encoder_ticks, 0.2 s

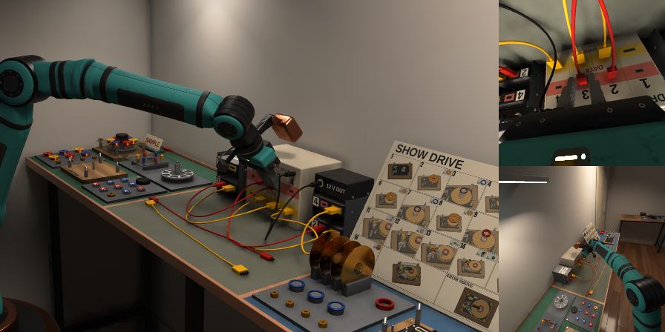R joints 66 17 83 31 60 -62, 495 -740 108, 56 -15 -82, 27 96 0, 24. Camera -761 -1619 576, 77 58 -27, 61 -79 3
2803,2245,2987,2403,2732,1343,24

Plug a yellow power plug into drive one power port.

2809,2238,2982,2401,2749,1336,24
